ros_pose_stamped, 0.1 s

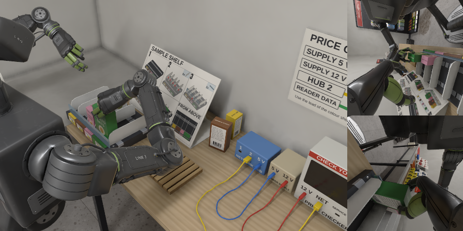R 410 124 169, 14 69 -71, -98 17 -2, 40, tips 15 19 124, 23 74 126, 6 74 125, -10 43 56, -22 42 51. L 478 307 286, 54 -39 -75, 57 82 -1, 69, tips 15 -5 124, 24 -89 125, 6 -89 125, -10 -40 66, -22 -39 60. Base. Camera -190 -676 887, 63 49 -61, 62 -79 0
right_pose: {position: {x: 0.4095, y: 0.1240, z: 0.1690}, orientation: {x: -0.596, y: 0.706, z: 0.239, w: 0.299}}
right_gripper: {position: 0.0395}
right_thumb: {thumb_x: 0.0149, thumb_y: 0.0190, thumb_z: 0.1244}
right_index: {index_x: 0.0234, index_y: 0.0736, index_z: 0.1255}
right_middle: {middle_x: 0.0063, middle_y: 0.0735, middle_z: 0.1251}
right_ring: {ring_x: -0.0103, ring_y: 0.0428, ring_z: 0.0562}
right_little: {little_x: -0.0219, little_y: 0.0416, little_z: 0.0507}
left_pose: {position: {x: 0.4781, y: 0.3071, z: 0.2860}, orientation: {x: 0.280, y: 0.891, z: -0.110, w: 0.339}}
left_gripper: {position: 0.0693}
left_thumb: {thumb_x: 0.0149, thumb_y: -0.0046, thumb_z: 0.1244}
left_index: {index_x: 0.0239, index_y: -0.0888, index_z: 0.1254}
left_middle: {middle_x: 0.0058, middle_y: -0.0891, middle_z: 0.1253}
left_ring: {ring_x: -0.0098, ring_y: -0.0402, ring_z: 0.0660}
left_little: {little_x: -0.0215, little_y: -0.0389, little_z: 0.0596}
base: {forward: 0.0000, left: 0.0000, turn_left: 0.000}

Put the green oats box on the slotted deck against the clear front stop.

right_pose: {position: {x: 0.4089, y: 0.1237, z: 0.1650}, orientation: {x: -0.597, y: 0.706, z: 0.236, w: 0.298}}
right_gripper: {position: 0.0245}
right_thumb: {thumb_x: 0.0155, thumb_y: 0.0370, thumb_z: 0.1204}
right_index: {index_x: 0.0225, index_y: 0.0643, index_z: 0.1239}
right_middle: {middle_x: 0.0056, middle_y: 0.0652, middle_z: 0.1230}
right_ring: {ring_x: -0.0106, ring_y: 0.0422, ring_z: 0.0560}
right_little: {little_x: -0.0212, little_y: 0.0408, little_z: 0.0513}
left_pose: {position: {x: 0.4779, y: 0.3072, z: 0.2862}, orientation: {x: 0.280, y: 0.891, z: -0.110, w: 0.339}}
left_thumb: {thumb_x: 0.0151, thumb_y: -0.0041, thumb_z: 0.1244}
left_index: {index_x: 0.0238, index_y: -0.0885, index_z: 0.1252}
left_middle: {middle_x: 0.0057, middle_y: -0.0895, middle_z: 0.1253}
left_ring: {ring_x: -0.0099, ring_y: -0.0402, ring_z: 0.0654}
left_little: {little_x: -0.0214, little_y: -0.0390, little_z: 0.0597}
